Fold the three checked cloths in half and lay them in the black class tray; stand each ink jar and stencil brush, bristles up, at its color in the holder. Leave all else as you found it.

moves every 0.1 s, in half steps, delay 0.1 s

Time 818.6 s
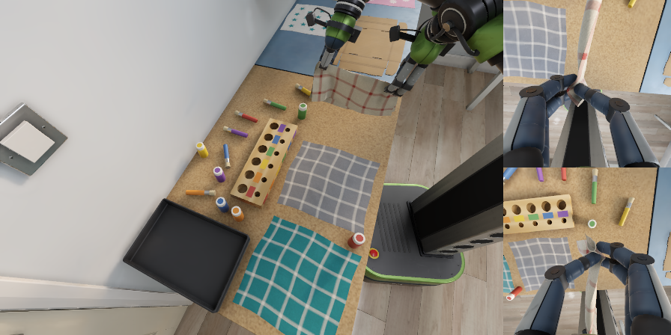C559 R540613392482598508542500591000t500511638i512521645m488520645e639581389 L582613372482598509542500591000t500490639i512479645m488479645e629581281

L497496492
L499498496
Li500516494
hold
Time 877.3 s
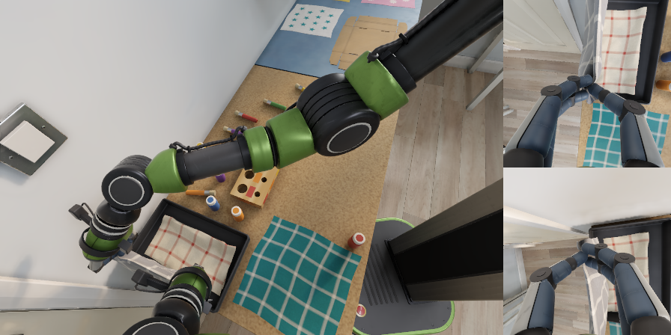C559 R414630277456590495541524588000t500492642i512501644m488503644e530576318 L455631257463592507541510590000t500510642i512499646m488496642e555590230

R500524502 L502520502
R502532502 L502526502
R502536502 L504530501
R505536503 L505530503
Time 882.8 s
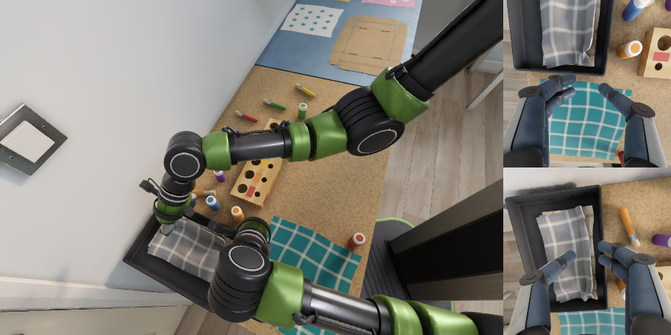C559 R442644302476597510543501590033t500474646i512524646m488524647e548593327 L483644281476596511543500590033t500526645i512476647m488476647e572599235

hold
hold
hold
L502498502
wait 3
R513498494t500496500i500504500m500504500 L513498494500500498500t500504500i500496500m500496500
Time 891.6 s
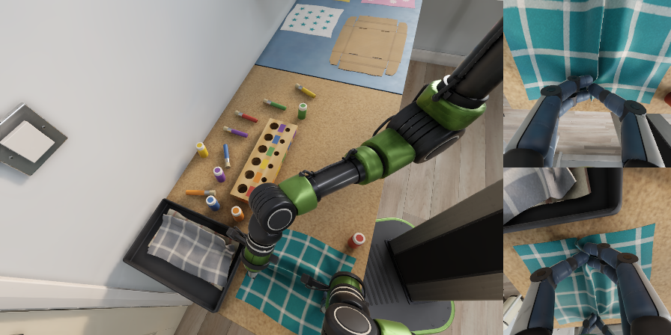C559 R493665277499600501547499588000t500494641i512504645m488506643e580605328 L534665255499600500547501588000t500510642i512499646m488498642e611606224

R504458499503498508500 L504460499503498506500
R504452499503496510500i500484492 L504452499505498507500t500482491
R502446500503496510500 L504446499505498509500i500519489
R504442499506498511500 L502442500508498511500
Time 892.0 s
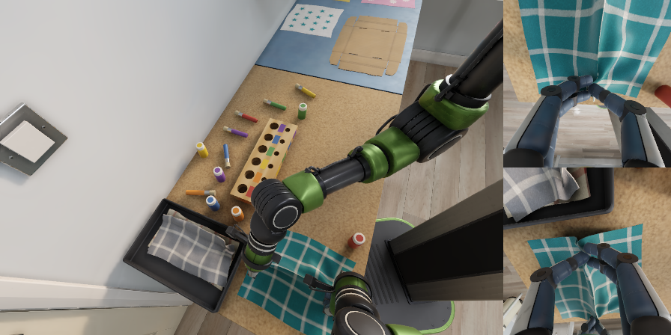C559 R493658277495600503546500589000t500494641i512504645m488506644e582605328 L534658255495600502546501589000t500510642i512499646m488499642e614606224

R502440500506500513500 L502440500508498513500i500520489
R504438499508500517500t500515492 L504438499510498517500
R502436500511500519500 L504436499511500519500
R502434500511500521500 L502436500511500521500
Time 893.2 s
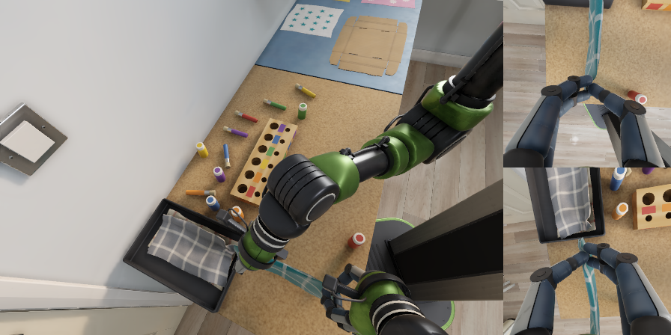C559 R485628278467594512545504589000t500494641i512503645m488506644e582605327 L526628256468594513545503589000t500510642i512499646m488498642e616606224

R422488503495498507500 L422486505499500504500
R411492502493498507500 L412492506497498505500
R404492503493498507500 L404494505
R395494502493498505500 L398494506497496505500
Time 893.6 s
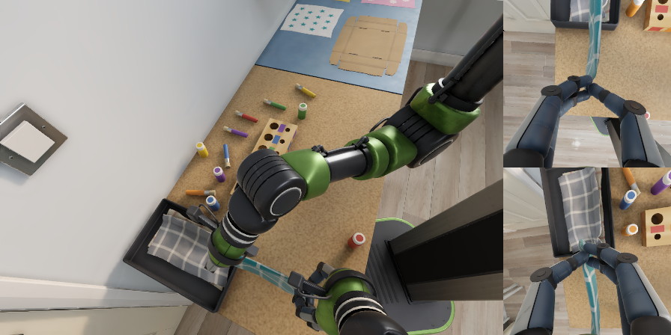C559 R469626278463592509544509589000t500494641i512503645m488506644e570602323 L510625256465593512544505590000t500510642i512499646m488498642e599606226

R393494502491496505500 L396494506497496505500
R393496502491496505500 L396496506
R396496504493498505500 L398496506496498503500
R402496503493498505500 L404498505
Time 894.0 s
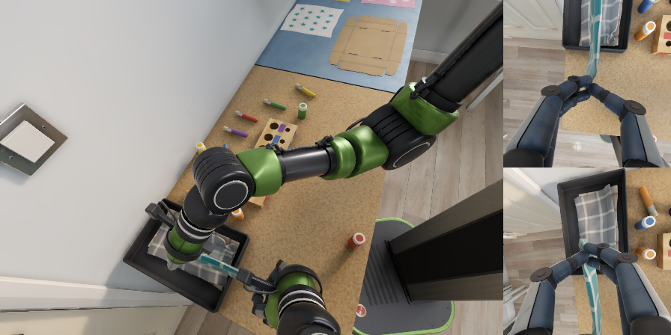C559 R453625278461592504542514590000t500494641i512503645m488506644e560598321 L494625257464593510542507590000t500510642i512499646m488498642e587604227

R408498504493498505500 L408498504498498502500
R414502506493500505500 L414502504
R418504505493500505500 L418504503498500502500
R424506504 L424508504
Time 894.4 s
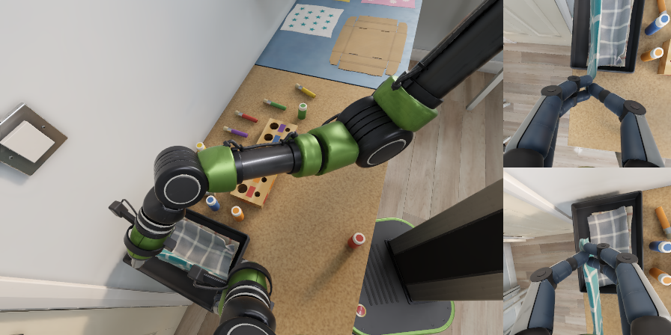C559 R436625279459591500541518589000t500494641i512503645m488506644e548591320 L477625258463593508542509591000t500510642i512499646m488498642e572599229

R432508505495500505500 L432510503498500502500
R442510504 L442510504
R450510503496500503500 L450510503498500502500
R458508504496500503500 L458508502
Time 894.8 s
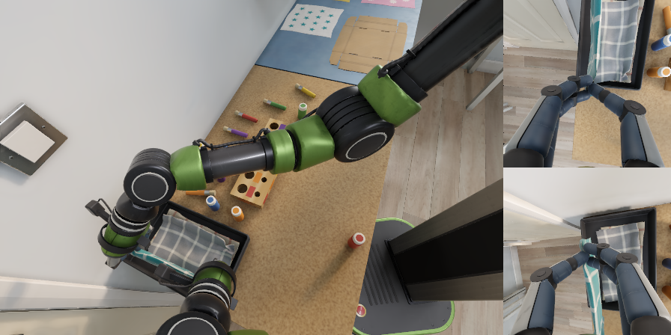C559 R423627279457590498541522589000t500494641i512503645m488506644e538584319 L465627258463593507542510590000t500510642i512499646m488498642e562595230

R466506503 L466508503
R476506503 L474504502
R484504502 L482504500
R490500501498500500500
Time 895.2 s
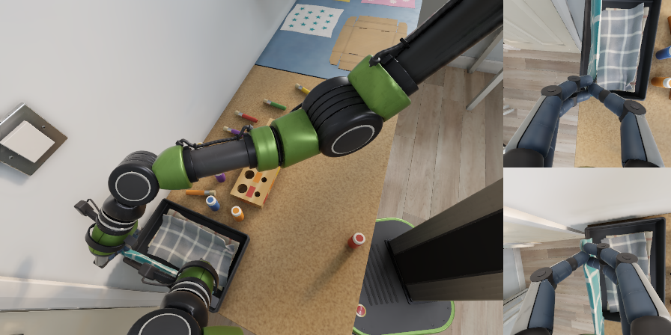C559 R416629280457590496540523588000t500494641i512503645m488506644e532579319 L458629259462592507542510590000t500510642i512499646m488498642e556591230

L498500500
hold
hold
hold
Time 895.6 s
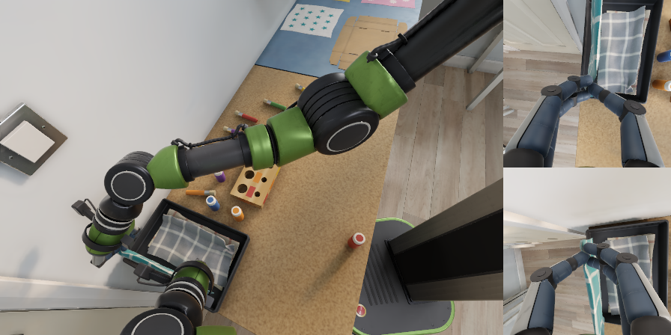C559 R414629280457590495540524588000t500494641i512503645m488506644e530577319 L456629259462592507542511590000t500510642i512499646m488498642e555590231

hold
hold
R504496499
R504496501
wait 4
R502504500 L502504500
R502510500 L502510500
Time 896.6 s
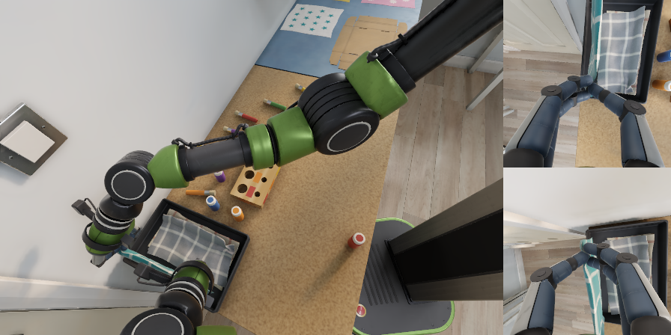C559 R414629280457590495540524588000t500494641i512503645m488506644e530577319 L456629259462592507542511590000t500510642i512499646m488498642e555590231

R502518500 L502520500
R502526500 L502528500
R502532500 L502534500
R502536500 L502538500
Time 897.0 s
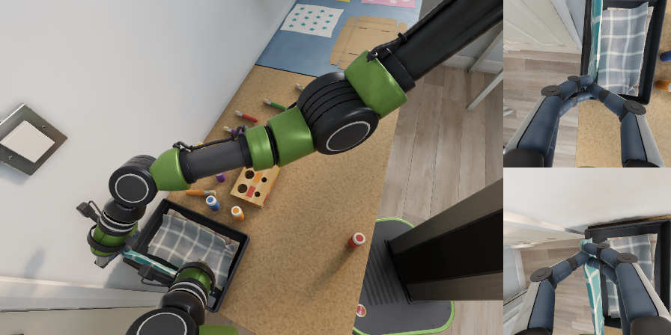C559 R414634280457590495540524588000t500494641i512503645m488506644e530577319 L456634259462592507542510590000t500510642i512499646m488498642e556591230

R502536500 L502538500
R505536503 L502536502
R508532513 L508532511502500500500
R513526524502500500500 L513528522504500499500
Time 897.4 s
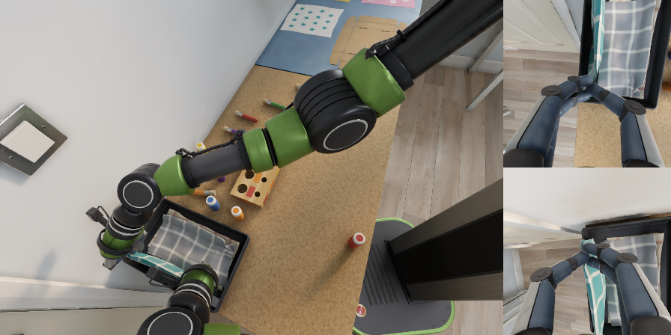C559 R414640280457590495540524588000t500494641i512503645m488506644e528575319 L456640259462592507542510590000t500510642i512499646m488498642e556591231

R518524532504500499500 L518526532506500497500
R519524536 L519524534506500497500
R519526534504500499500 L517526534506500497500
R516528530 L516528530506500499500
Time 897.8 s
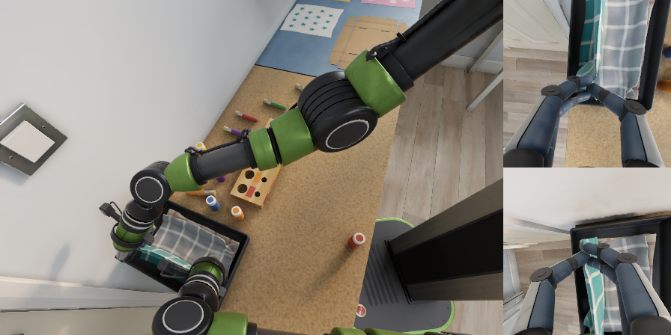C559 R417645286457590497541522589000t500494641i512503645m488506644e531579321 L459645265464593510542507591000t500510642i512499646m488498642e558592232

R516532528504500497500 L516532528506500499500
R516532528504502497500 L516532526506500497500
R516530528504500497500 L516532526506500497500
R516530528506500497500 L514532526
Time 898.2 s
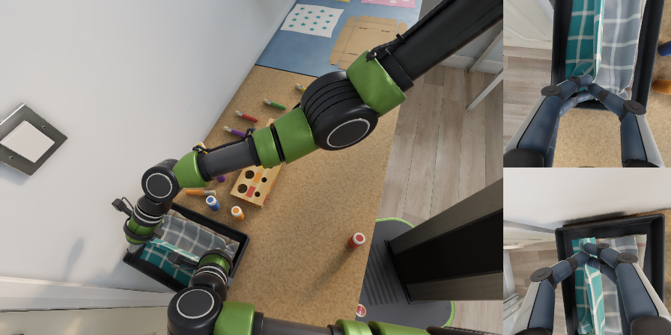C559 R419651291458591499541520589000t500494641i512503645m488506644e532580323 L461651270465593513542503591000t500510642i512499646m488498642e559593233

R516530528 L516532528504500499500
R516528528506500499500 L516530528504500499500
R516526528506500497500 L516528530
R516524528508500497500 L516524530
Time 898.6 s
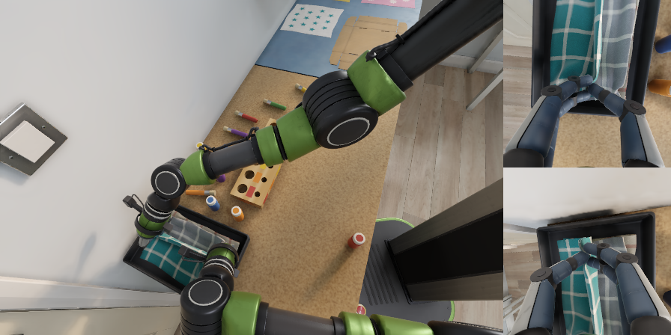C559 R421656296459591502541516590000t500494641i512503645m488506644e533581324 L463656275465593515542501591000t500510642i512499646m488498642e560593234

R516520528508500497500 L516520528502500500500
R516516528510500497500 L516516526
R515510524510500497500 L513512524
R513508520510500497500 L513510522
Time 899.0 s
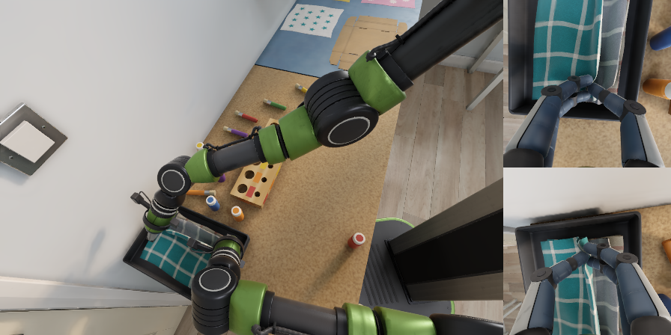C559 R424660301461592507541511590000t500494641i512503645m488506644e534582326 L466660280466593515542500591000t500510642i512499646m488498642e561594236

R510506515508500497500 L510506517
R508502511 L508504511
L505502505
R505498503
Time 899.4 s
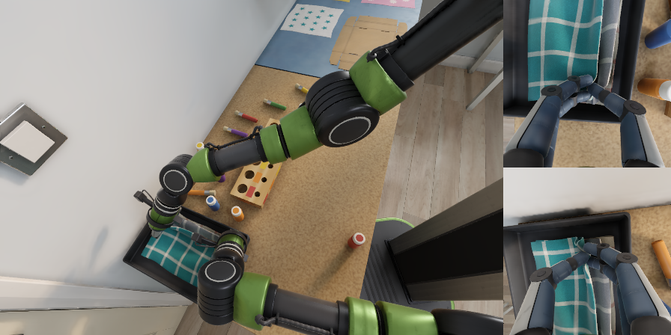C559 R425661303463592509541507591000t500494641i512503645m488506644e534582326 L467661282466593515542500591000t500510642i512499646m488498642e562594237

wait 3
L502498500
Rt500512494i500488493m500492495 Lt500485493i500516491m500506497
Rt500498500i500503499m500504500 L502496502t500499499i500498498m500493502
Rt500482504i500516501m500519502 Lt500515503i500478501m500477504
Rt500476505i500523502m500524503 Lt500521504i500472501m500473504
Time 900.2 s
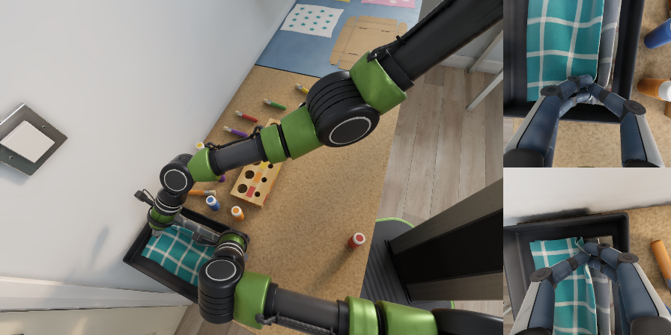C559 R425661303463592510541507591000t500491641i512507644m488509644e535583326 L467661282466593516542500591000t500511642i512496645m488492644e562594237

Rt500476504i500525502m500521503 Lt500521504i500473501m500477503
Rt500487501i500516501 Lt500512501i500484500
Rt500495500 Lt500504500i500493500m500495500
Ri500502500 Li500498500
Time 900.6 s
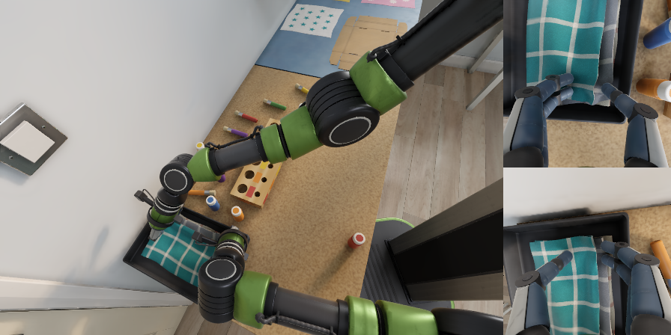C559 R425661303463592510541507591043t500469645i512529646m488529647e535583326 L467661282466593516542500591043t500531646i512471647m488471647e562594237

R504496497
L504498499
R502494498 L504498501
R502494500 L504496501
R502494500
L502496502
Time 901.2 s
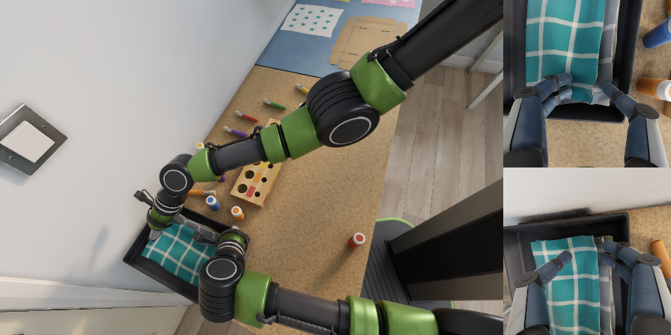C559 R425660303463592510541507591044t500469645i512530646m488530647e535583326 L467661283466593516542500591044t500531645i512470647m488470647e562594237

R502496500
L502496502
R504492499 L504494501
R504490501 L505492503
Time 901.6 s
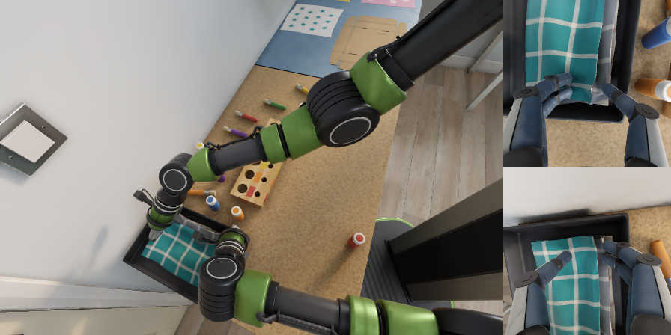C559 R425660303463592510541507591044t500469645i512530646m488530647e535583326 L467660283466593516542500591044t500531645i512470647m488470647e562594237

R506484503 L507486505
R507478505 L507480507
R511470509 L511470509
R514462510 L514460510
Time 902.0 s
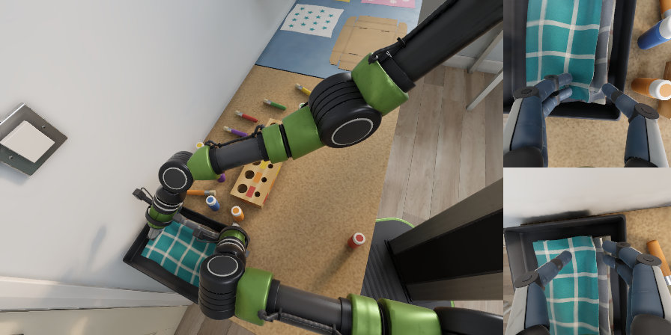C559 R425658304463592510541507591044t500469645i512530646m488530647e536584326 L468659284466593516542500591044t500531645i512470647m488470647e563594237

R518452512 L522450511
R524442511 L531442508
R530444510500502498500 L545444504500500498500
R536456509499504496500 L555452503499496496500
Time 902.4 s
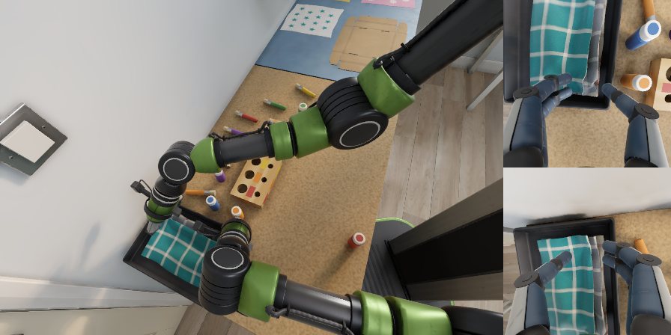C559 R428650306462592509541508591044t500469645i512530646m488530647e543589328 L472650286466593515542500591044t500531645i512470647m488470647e568597237

R538466511499508494500 L565462501499490490500
R540476513497514490500 L573468500500484486500
R540478513494518487500 L583472499500478482500
R540482513492522485500 L591476498499472478500
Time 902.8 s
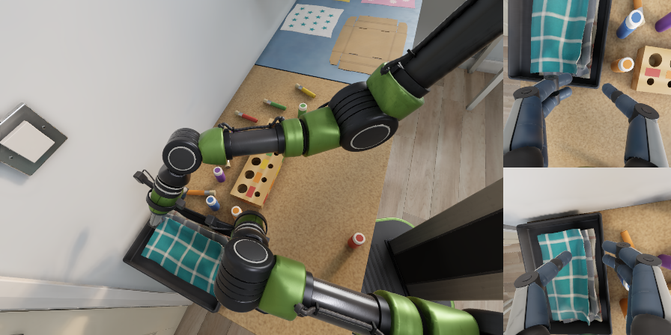C559 R435644308467594510547507588044t500469645i512530646m488530647e548593329 L483643286470595513536498593044t500531645i512470647m488470647e576601235

R540484513492524485500 L596480497499470478500
R540490515492526483500 L599484499499470478500
R538492513492526485500 L599490499499470480500
R536496513492524485500 L599496499500472482500
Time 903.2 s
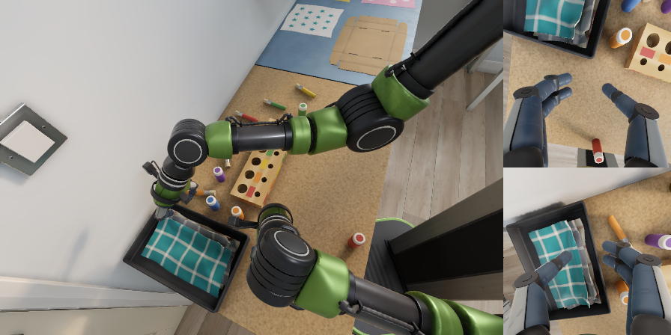C559 R441642310477597509560506580044t500469645i512530646m488530647e551594330 L499640285481598508518495598044t500531645i512470647m488470647e588604233

R536500513492522487500 L599502501500472484500
R534502514492522489500 L601504500500472486500
R532504514492524489500 L603508502498472488500
R532508514494524489500 L605510502498472488500
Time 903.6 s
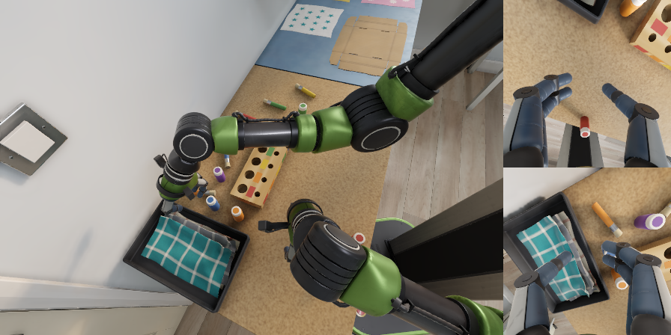C559 R447642312485599507569505572044t500469645i512530646m488530647e553596330 L514640286488599506503495600044t500531645i512470647m488470647e597606230

R532510512492524489500 L605516502498472488500
R530514512492524489500 L605518502498472488500
R528516510493524491500 L603522504497472490500
R526518511495524491500 L597522503497474492500
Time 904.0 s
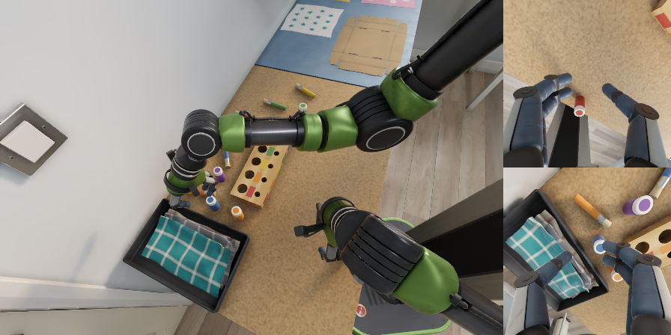C559 R452644315493600504579503561044t500469645i512530646m488530647e556597331 L532643286494600503486496599044t500531645i512470647m488470647e610606223

R521516509495520493500 L587522502497476492500
R519514507495518495500 L575520502499480494500
R515512506495514497500 L561518502499484496500
R511510505497510496500 L547514502499488496500
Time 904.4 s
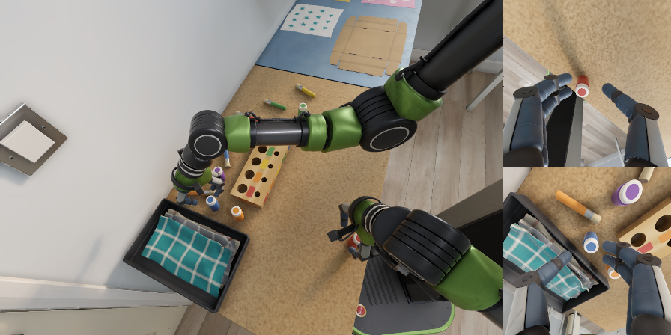C559 R456647316498600501586501550044t500469645i512530646m488530647e558598332 L548646286498600500471499596044t500531645i512470647m488470647e619605215

R506506503498506498500 L531510502500492498500
R504502501500504498500
hold
hold
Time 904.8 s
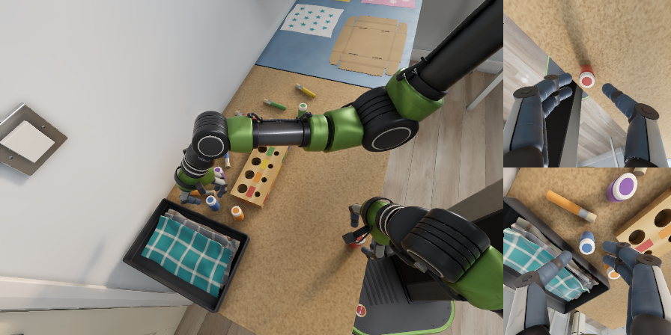C559 R457649317500600500589500546044t500469645i512530646m488530647e559599332 L554649287500600500466500594044t500531645i512470647m488470647e622604211

hold
R502508500 L502508500
R502518500 L502518500
R500528500 L502528502
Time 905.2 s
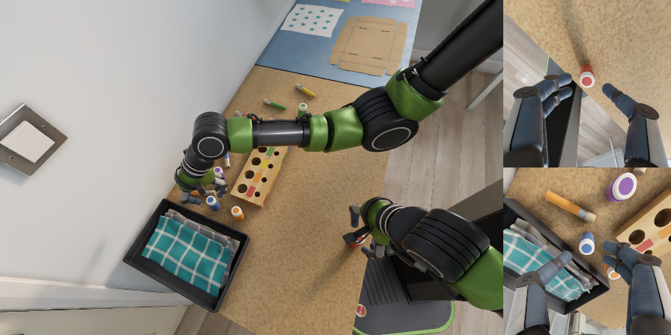C559 R457650317500600500589500546044t500469645i512530646m488530647e559599332 L554650287500600500465500594044t500531645i512470647m488470647e622604211

R500532500 L502534502
R500534498 L502536502
R500534498 L502536502
R500530498 L502530500500500500500
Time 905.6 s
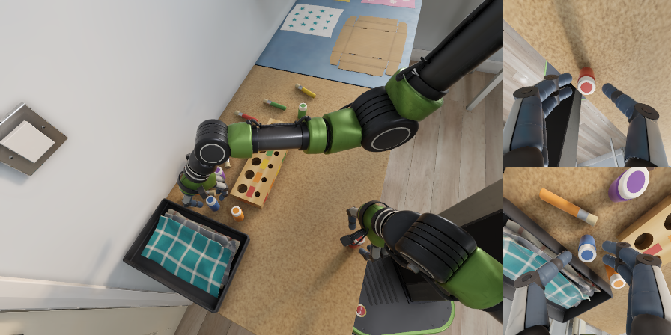C559 R457656317500600500589500546044t500469645i512530646m488530647e559598332 L554656287500600500465500594044t500531645i512470647m488470647e622604210

R502524500 L502524500
R502516500 L502516500
hold
hold
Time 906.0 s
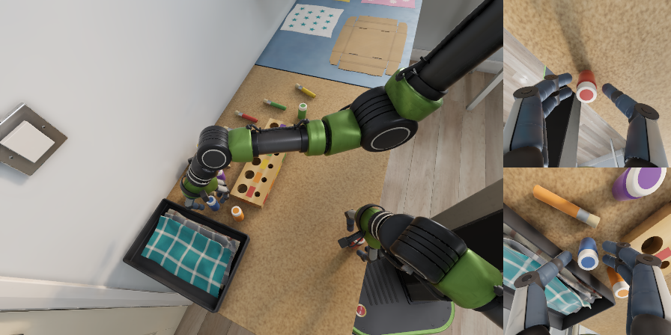C559 R457659317500600500589500546044t500469645i512530646m488530647e559598332 L554659287500600500465500594044t500531645i512470647m488470647e622604210

hold
Rt500503500i500496500m500496500 Lt500496500i500504500m500504500
Rt500504500m500495500 Lt500495500i500505500m500505500
Ri500495500m500495500 Lt500495500i500505500
Rt500504500i500496500m500495500 Lt500495500i500505500m500505500
Rt500504500i500496500m500495500 Lt500495500i500505500m500505500
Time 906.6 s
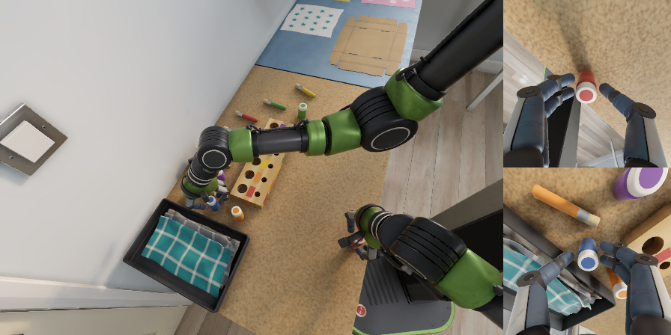C559 R457659317500600500589500546037t500472645i512526646m488526647e559598332 L554659287500600500465500594035t500526645i512475647m488474646e622604210

Ri500496500m500495500 Lt500495500i500505500m500505500
Rt500504500i500496500m500495500 Lt500495500i500505500m500505500
Rt500504500i500496500m500495500 Lt500495500i500505500m500505500
Ri500496500m500495500 Lt500499500i500505500m500505500
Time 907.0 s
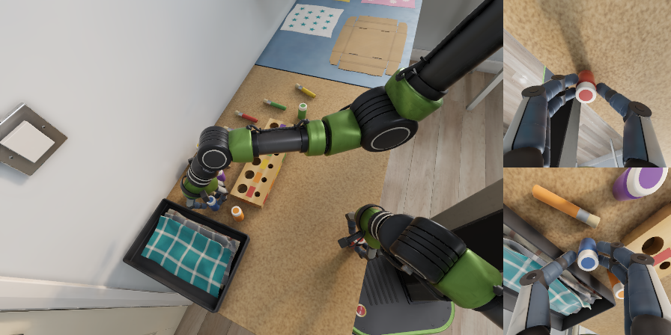C559 R457659317500600500589500546027t500476645i512522646m488520647e559598332 L554659287500600500465500594025t500521646i512480647m488480647e622604210

Rt500504500i500496500m500495500 Lt500497499i500502499m500502499
Rt500499500i500496500m500500499 Lt500492497i500505498m500505498
Ri500496500m500500499 Lt500486495i500508497m500508497
Rt500504499i500498499m500495498 Li500509497m500509497
Rt500510497i500495498m500491498 Li500510497m500510497
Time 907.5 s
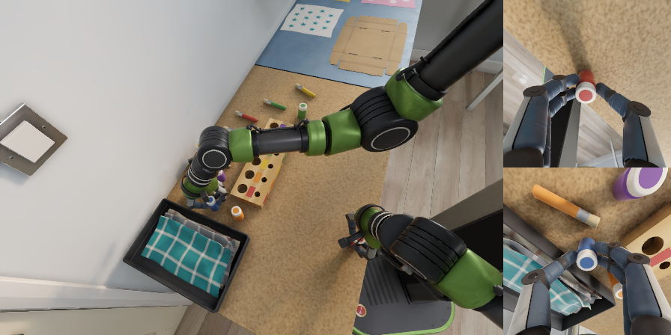C559 R457659317500600500589500546025t500476645i512518647m488519646e559598332 L554659287500600500465500594021t500519645i512481647m488481646e622604210

Rt500509498i500497499m500493499
Rt500509497i500496498m500493498
Ri500495498
Rm500492497
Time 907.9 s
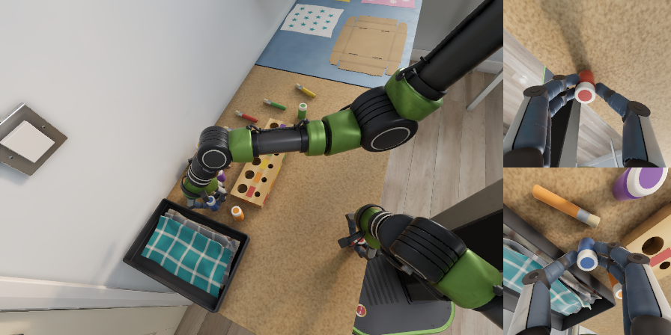C559 R457659317500600500589500546022t500479645i512518646m488518647e559598332 L554659287500600500465500594021t500519645i512481647m488481646e622604210

hold
hold
R502490500 L500494500
R502482500 L500486500
